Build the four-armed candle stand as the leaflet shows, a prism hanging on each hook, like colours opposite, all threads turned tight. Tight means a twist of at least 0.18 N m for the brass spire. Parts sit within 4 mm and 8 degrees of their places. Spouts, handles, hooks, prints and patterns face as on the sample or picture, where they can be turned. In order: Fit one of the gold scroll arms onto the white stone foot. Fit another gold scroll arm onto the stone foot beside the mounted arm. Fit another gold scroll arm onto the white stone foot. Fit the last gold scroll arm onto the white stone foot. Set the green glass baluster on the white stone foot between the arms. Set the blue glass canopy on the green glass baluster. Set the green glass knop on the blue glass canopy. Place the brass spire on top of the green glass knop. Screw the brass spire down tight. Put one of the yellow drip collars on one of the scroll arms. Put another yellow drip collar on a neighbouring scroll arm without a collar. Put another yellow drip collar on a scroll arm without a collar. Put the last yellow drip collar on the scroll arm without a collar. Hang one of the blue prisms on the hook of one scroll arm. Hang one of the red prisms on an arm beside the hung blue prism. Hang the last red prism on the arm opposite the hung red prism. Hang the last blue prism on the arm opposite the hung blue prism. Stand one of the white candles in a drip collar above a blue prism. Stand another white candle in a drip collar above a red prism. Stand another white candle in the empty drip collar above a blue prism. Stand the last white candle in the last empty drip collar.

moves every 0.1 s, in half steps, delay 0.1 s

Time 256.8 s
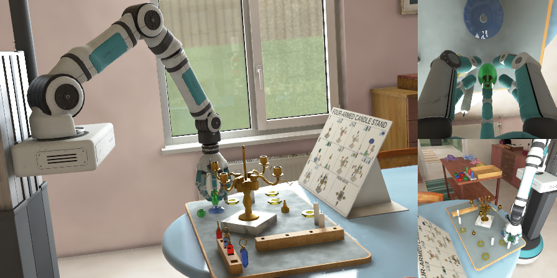C510 R498626684500600500445500583041t500471646i527491647m517522647r483523647l474492646e456478644

Ri495502500m497496500r503496500l504501500
Rt500505500i494502500m497496500r503496500l505501500
Rt500505500i494502500m497496500r503496500l505501500
Rt500505500i494502500m497495500r503496500l505502500
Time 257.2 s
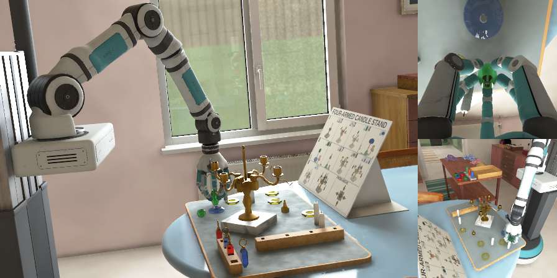C510 R498626684500600500445500583031t500477646i521493647m514518647r486519647l478493647e456478644

Rt500501500i497501499m498498499r501498499l502501499
Rt500504498i492502496m496494496r504494496l507502496
Rt500507496i489503493m494491494r507491494l511503494
Rr506492495
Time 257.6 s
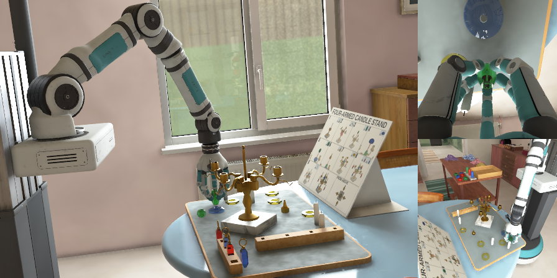C510 R498626684500600500445500583027t500478647i519494648m512517647r487517647l479493647e456478644

R498486498l510503495
R499466496t500506497
R502448486i490503495
R509436468500498500500
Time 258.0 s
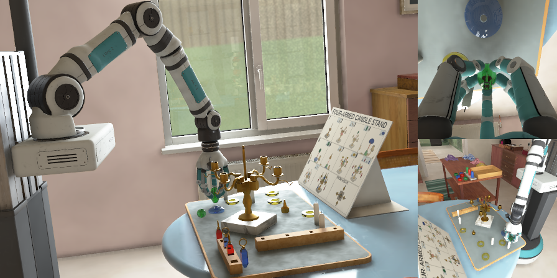C510 R498623684500600500445500583026t500479646i519494647m512517647r487517646l479493647e455476643

R519428452500496500500
R529424439
R533426430500498500500
R535428426
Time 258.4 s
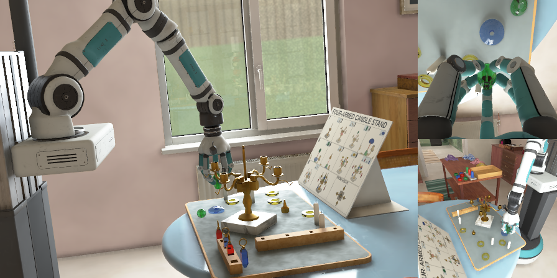C510 R503606672500600500443500582026t500479646i519494647m512517647r487517646l479493647e452462630

R537428427498498500500
R535426427
R531424428
R529424428500498500500
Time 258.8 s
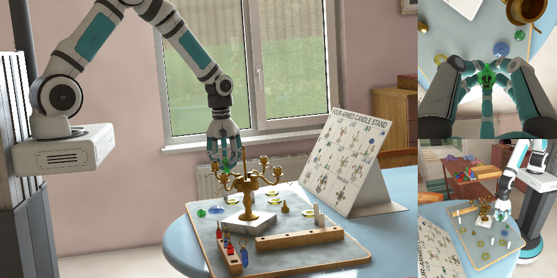C510 R510592658500600500442500582026t500479646i519494647m512517647r487517646l479493647e449456621

R527424429
R525422427
R523424427
R521428428498498500500
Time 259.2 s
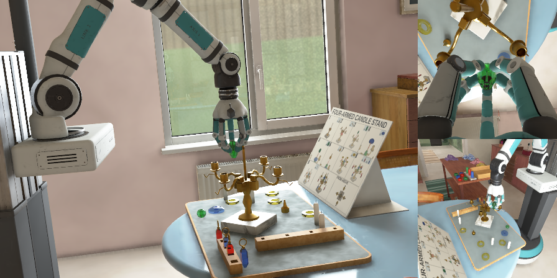C510 R516575643500600501442500581026t500479646i519494647m512517647r487517646l479493647e443448611

R519440430
R518454436
R514476447
R510498462
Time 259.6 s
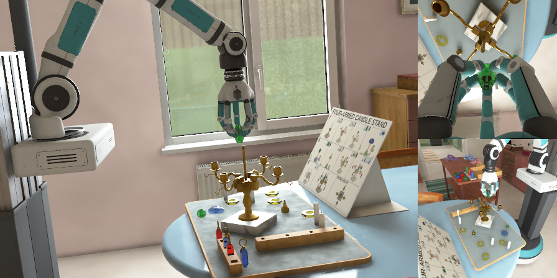C510 R520563628500600500441500581026t500479646i519494647m512517647r487517646l479493647e438444603

R504506477
hold
R497500496
hold
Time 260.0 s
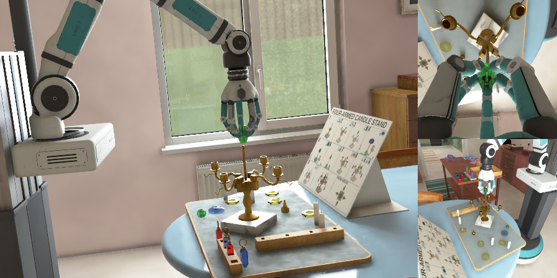C510 R522563622500600500441500581026t500479646i519494647m512517647r487517646l479493647e439445602

R498498498i491504496r506493496l510502495
R498500498500500498500
R496504499
R496506499500500498500
R498508498
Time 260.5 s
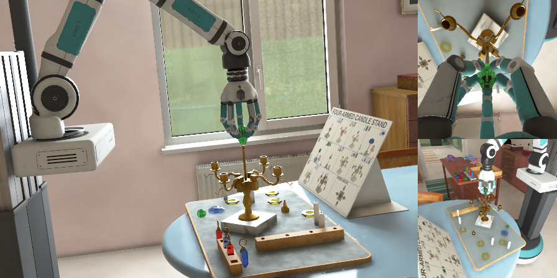C510 R522564622500600499441501581026t500479646i519494647m512517647r487517646l479493646e439445602

R499514496
R499522496
R498534498
R498548498
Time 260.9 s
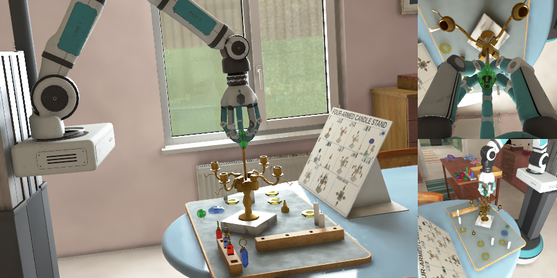C510 R522568622501600499441501581026t500479646i519494647m512517647r487517646l479493646e442446603

R498556498
R498560498
R498558498
R498552498
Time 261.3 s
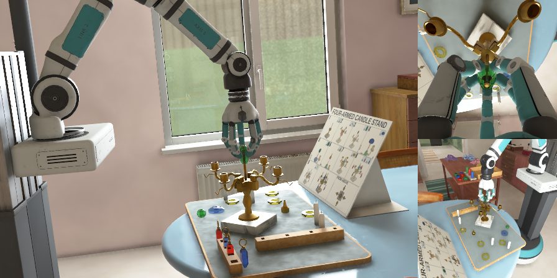C510 R522581622501600499441501581026t500479646i519494647m512517647r487517646l479493646e449451604

R498542498
R498530498
R497518496
hold
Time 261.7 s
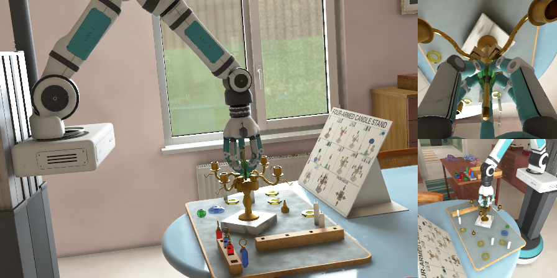C510 R522590622501600499441501581026t500479646i519494647m512517647r487517646l479493646e453454605

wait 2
Ri490503495m495492496r506494496
Rt500505497i493502496m497494497r504496497l507502497
Rt500501499i498501499m499498499r501499499l502500499
Rt500499500i501500500m500501500r499500500l499500500
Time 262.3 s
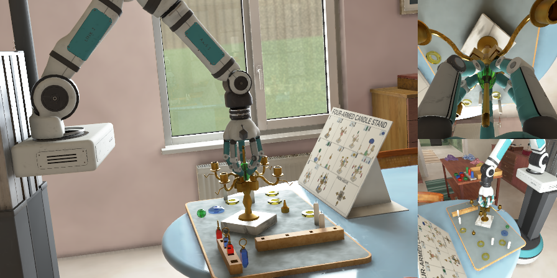C510 R522590622501600499441501581027t500479646i519494647m512517647r487517646l479493647e453454605

hold
Rt500499500i501500500m500501500r500501500
Rt500499500i501500500m501501500r500501500l499500500
Rt500497500i503499500m502503500r498503500l497499500
Rt500496500i506498500m503504500r497504500l495498500
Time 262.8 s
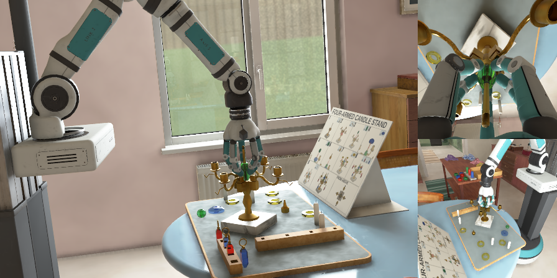C510 R522590622501600499441501581030t500477647i521493647m513519647r486519647l477493647e453454605

Rr498503500l497499500
Ri503499500
hold
hold
R498470500t500498500i501500500m501501500r499502500l499500500
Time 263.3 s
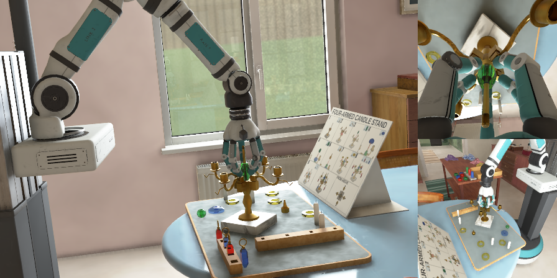C510 R522591622501600499441501581038t500473647i526492647m516522647r484522647l474491647e453454605

R498442500t500495500i505498500m503504500r497504500l495499500
R498422498500508500500t500492500i508497500m505507500r495507500l492498500
R498416498500516500500t500490500i510497500m506508500r494509500l490497500
R492424503502520500500
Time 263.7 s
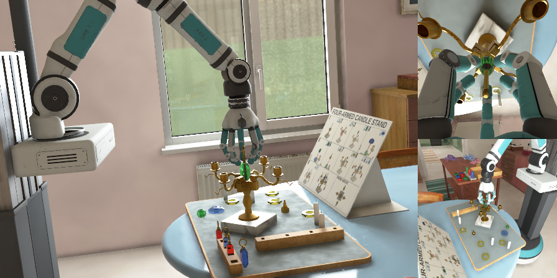C510 R522580622501600499443501582047t500468647i530490647m518526647r481525647l470491647e447449604

R483440509502520500500
R475458518500520500500
R468474529500518500500
R465496544500518502500
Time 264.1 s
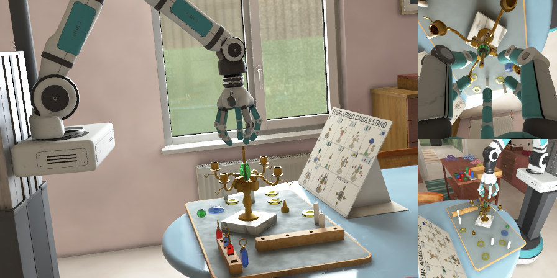C510 R518566626502600499458501591062t500461647i537488647m522531647r477532647l463488647e436444603

R464514554500518502500
R468534566500516500500
R471550572502514500500
R473560573502514500500
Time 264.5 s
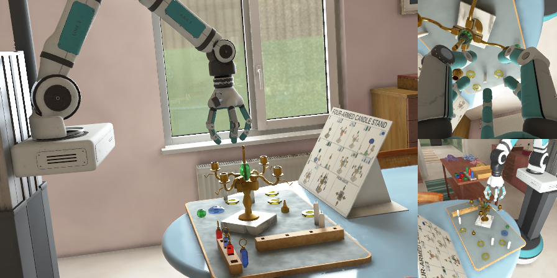C510 R512570637501600499468501595062t500461647i537488647m522531647r477532647l463488647e436444607

R477564573502514500500
R481568568502516500500
R482572564502518500500
R481576558502520500500
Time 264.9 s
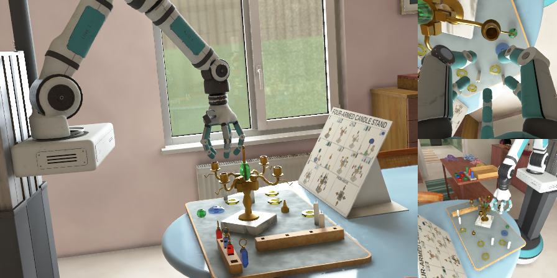C510 R507586655501600499481501598062t500461647i537488647m523531647r477532647l463488647e445452620

R477582548502524500500
R477586532502528500500
R477588518502532500500
R478586504502532500500
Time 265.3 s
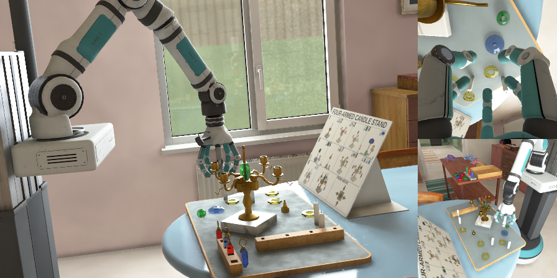C510 R502605665501600499501501600062t500461647i537488647m523531647r477532647l463488647e452463630

R479582495500530500500
R482570491500526500500
R487554492502520500500
R493528495502510500500
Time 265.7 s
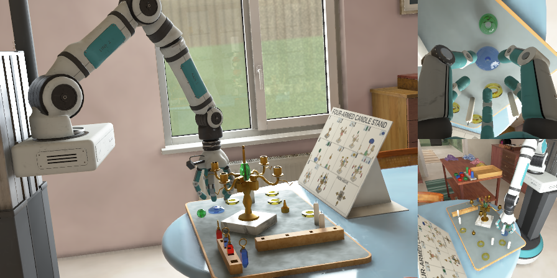C510 R499621665500600499520501598062t500461647i537488647m523531647r477532647l463488647e457470634

R497506496
hold
R498496498500500500500
hold
R500500498
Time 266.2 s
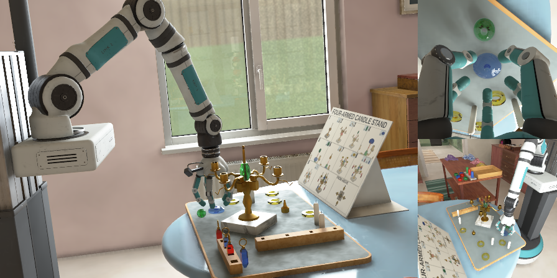C510 R498625664500600500525500597062t500461647i537488647m523531647r477532647l463488647e459472635

R500514498
R500526498
R500526498
R498522498
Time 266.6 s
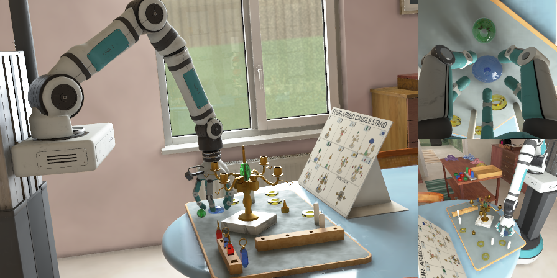C510 R498629664500600500525500597062t500461647i537488647m523531647r477532647l463488647e461476636

R498512498
Rm501501500
R500504498500502500500i501500500
hold
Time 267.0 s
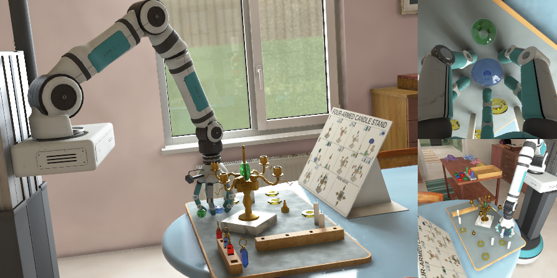C510 R498630664500600500525500597062t500461647i537488647m522531647r477532647l463488647e461477637

Rt500502500i498501500m499499500r501498500l502500500
Rt500505500i495502500m497496500r502496500l504501500
Rt500505500
Rt500505500i495502500m497496500r502496500l505501500
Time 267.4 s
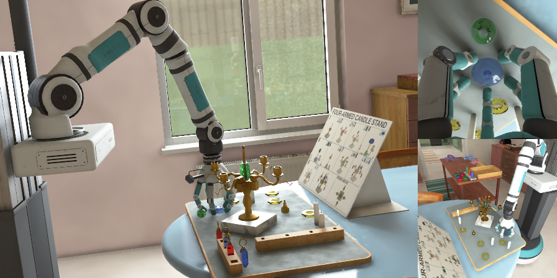C510 R498631664500600500526500597057t500464647i536488647m522529646r478530646l465489646e461477637

Rt500505500i495502500m497496500r503496500l504501500
Rt500505500m497496500l504501500
Rt500501500i495502500m497496500r503496500l504502500
Ri495502500m500501500r500501500l504502500
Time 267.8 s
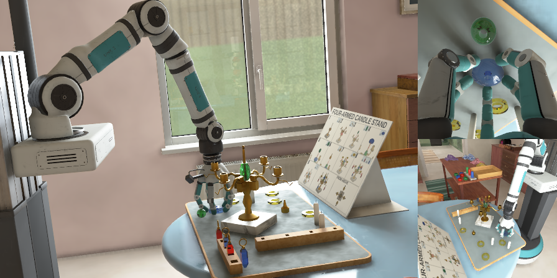C510 R498630664500600500526500597049t500468647i531490647m519526647r481527647l470490646e461477637

Ri500501500m500501500l504502500
Rt500505498i496502498m497496498r503496498l504501498
Rt500508497i491503496m493491496r506491496l508502496
Ri489503496m493490496l509503496
R497500496r506492497
R497484496m494492497l508503497
R501462496i491503497
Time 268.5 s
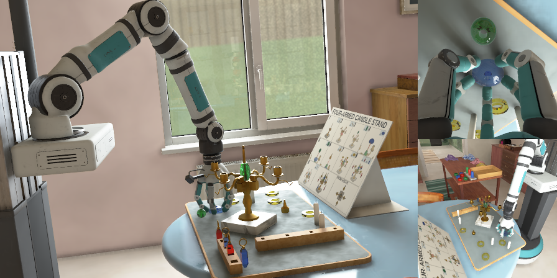C510 R498630664500600500526500597047t500469646i530490646m519526646r481526646l471491646e461476636

R519438495r506493497
R537424490
R550420486
R558418481
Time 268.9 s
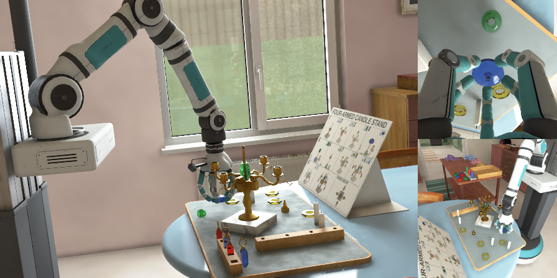C510 R504617663500600500526500597047t500469646i530490646m519526646r481526646l471491646e458468630

R554418473
R543418465
R527416455
R516412447
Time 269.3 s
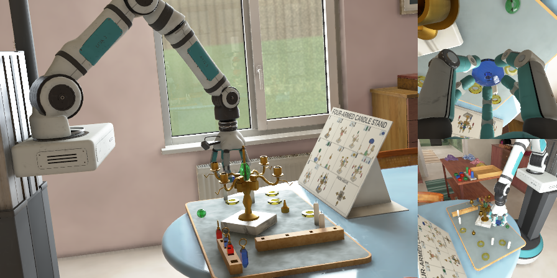C510 R514602658500600500526500597047t500469646i530490646m519526646r481526646l471491646e456462624

R509410444
R507412442
R508412440
R510416438
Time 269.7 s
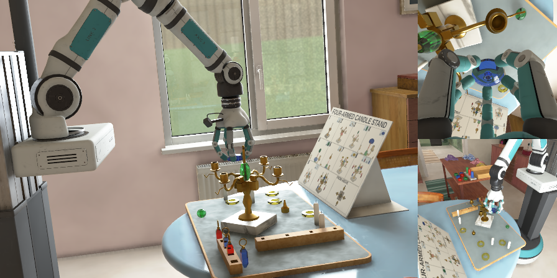C510 R517580644500600500526500597047t500469646i530490646m519526646r481526646l471491646e445450611

R510428436
R512444435
R514466439
R513486445
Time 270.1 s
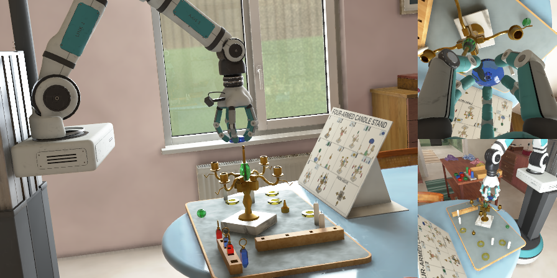C510 R519567632500600500526500597047t500469646i530490646m519526646r481526646l471491646e440446605

R507506458
R503518471
R502514486i490502497r507493497
hold
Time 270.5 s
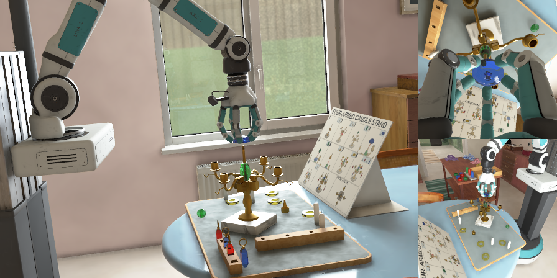C510 R522567623500600500526500597047t500469646i530490646m519526646r481526646l471491646e441446602

hold
hold
R497500496m493491496l507502498
R497502496
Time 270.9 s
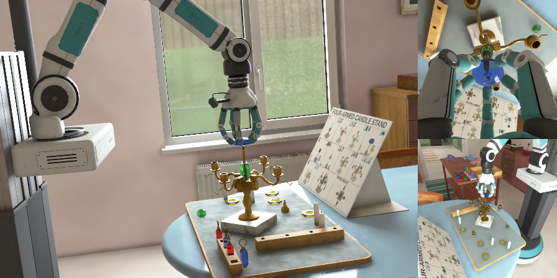C510 R522568622500600500526500597047t500469646i530490647m519526646r482526646l471491646e441446602

R499506496
R497510496
R498520498
R498530498
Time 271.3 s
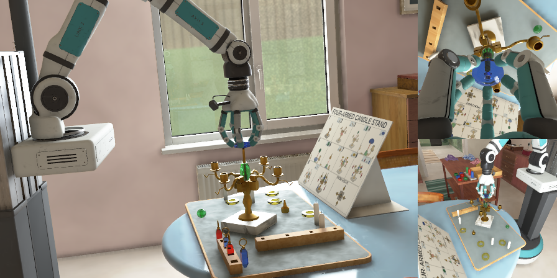C510 R522570622500600500526500597047t500469646i530490647m519525646r482526646l471491646e442446602

R498538498
R498542498
R498538498500500498500
R497528496
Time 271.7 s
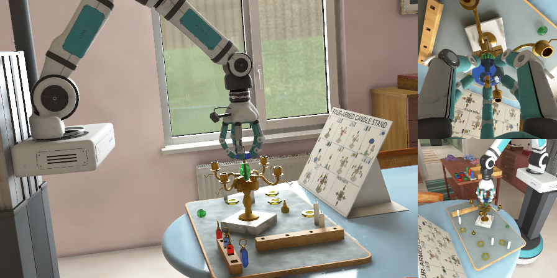C510 R522580622500600500526500597047t500469646i530490647m519525646r482526646l471491646e448450604

R497514496
R498502498500500500500
hold
hold
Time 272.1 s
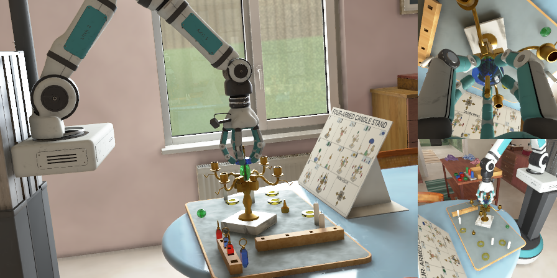C510 R522582622500600499526501597047t500469646i530490647m519525646r482526646l471491646e449450604

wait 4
Rt500505499i493502498m495494498r504495498l505501498
Rt500501499i498501499m499498499r501498499l502500499
Rt500500499i501500500m500501500r500501500l499500500
Rt500499500r500501500
Rm501501500r500501500l499500500
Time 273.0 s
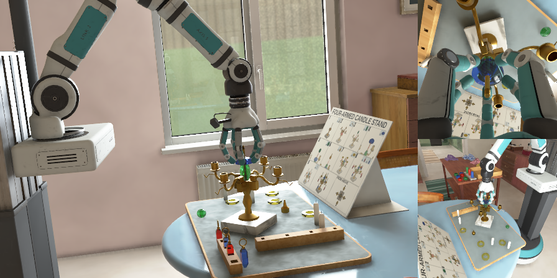C510 R522582622500600499526501597049t500468646i531490647m520527647r480526647l470490647e449450604

Rt500499500i501499500r500501500l499500500
Rt500497500i503499500m502503500r498503500l497499500
Rt500495500i505498500m503504500r497505500l494498500
Ri504499500m502503500r498504500
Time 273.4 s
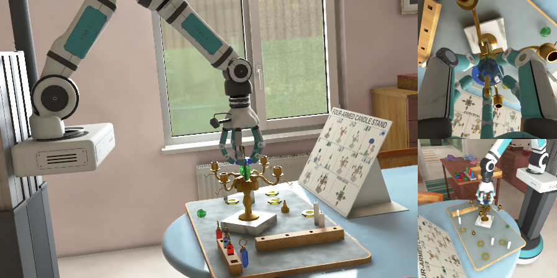C510 R522582622500600499526501597054t500466647i533489647m521528647r479528647l468490647e449450604

Rt500497500m501502500r499502500
hold
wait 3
R500472498500498500500t500502500i497501500m498498500r501498500l502501500
R500444498500494500500t500506500i495502500m497496500r503495500l506502500
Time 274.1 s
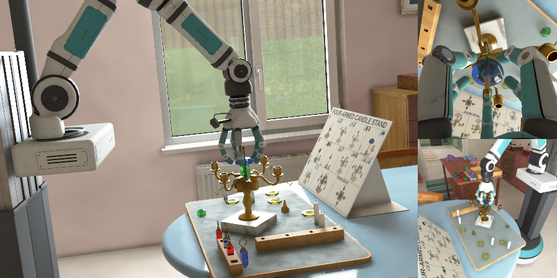C510 R522582622500600499526501597061t500462647i536488647m523531647r478531647l463488647e449450604

R494434503498490498500t500505500i495502500m497496500l509503500
R489440510498486498500t500505500i494502500m497496500r503496500l505502500
R483454521498484498500t500505500i494502500m497496500r503496500l505502500
R475470530498486498500t500503500i498501500m498498500r501498500l501500500
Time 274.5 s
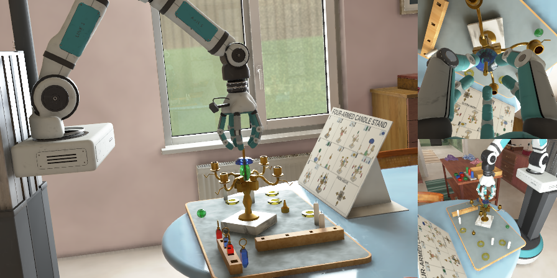C510 R521570623501600498518502598050t500467647i531490647m519527647r481527647l470491647e441446603

R460490541498486498500t500507497i490503496m494492496r506491496l511503496
R445508547498484498500t500501500i498501500m499499500r501499500l502500500
R433526551498484498500t500503499i495502498m498496498r503497498l504501498
R427536552500486498500t500507498i490503496m494491496r506492496l509503496
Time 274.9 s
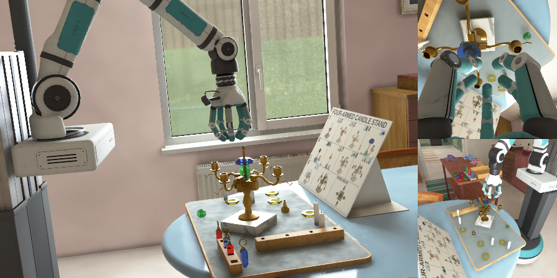C510 R511568634503600496505504600038t500473646i524492646m515522645r484521645l476492645e434443606

R427544550500488498500t500499500i501500500m500500501r500500501l499500500
R427550548498488498500t500497502i506498503m503504503r497503503l495498503
R428556544498486500500i508497503
R431562539500486500500m502503501r498503501
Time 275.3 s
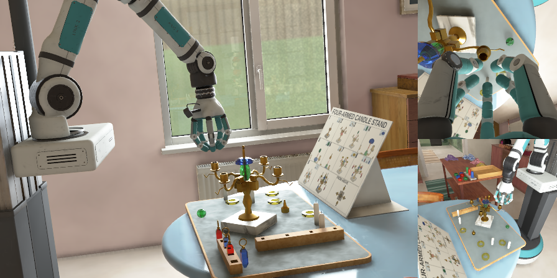C510 R496579645505600494496506600036t500473646i524492646m515521646r485521646l476492646e432444612

R439568534500486498500
R448576527498486498500l499500500
R460584519498484500500
R475590510498482500500
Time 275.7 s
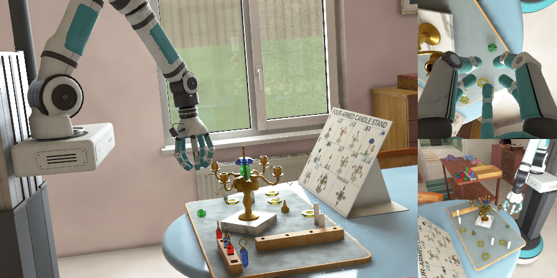C510 R485593652506600493486507599040t500472647i527491647m516523647r484522647l474491647e435447619

R490590502498482498500
R502584498498480498500
R512568500498480498500
R518550501498482498500
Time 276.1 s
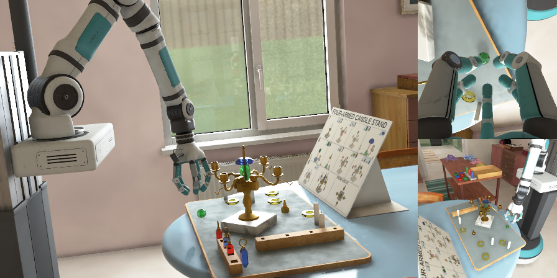C510 R482613654508599492472510596040t500472647i527491647m516523647r484523647l474491647e445457631

R512526502498488498500
hold
hold
hold
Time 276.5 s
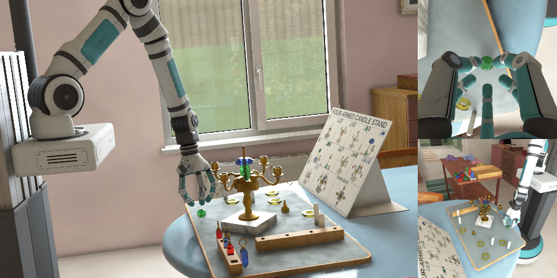C510 R485620654509599491464512592040t500472647i527491647m516523647r484523647l473491647e450463634

R503522495
R507544495
R507546495
R503534495
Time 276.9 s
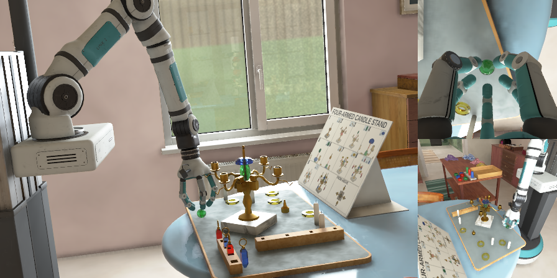C510 R486625654509599491464512592040t500472647i527491647m516523647r484523647l473491647e453467636

R499518496
hold
R500498498
hold
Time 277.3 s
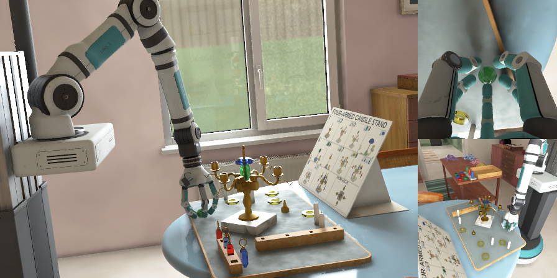C510 R486630653509599491464512592040t500472647i527491647m516522646r484523647l473491647e455471638

Rt500503500i498501500m499499500r501499500l502501500
Rt500506500i495502500m497497500r503496500l505502500
Rt500506500l505502500
Rt500506500i495502500m497496500r503496500l506502500
Rt500506500i495502500m498496500r503496500l506502500
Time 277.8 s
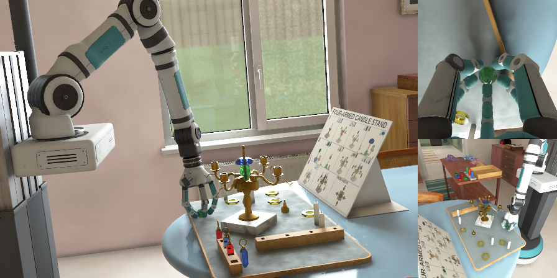C510 R486630653509599491464512592032t500477647i523492647m514520646r486520647l477493647e455471638

Rt500506500i495502500m498496500r503496500l506502500
Rt500502499i499500499m500499499r501499499l502501499
Rt500505497i494502497m497495497r503495497l506502497
Rt500508495i490503494m493491494r506491494l510503494
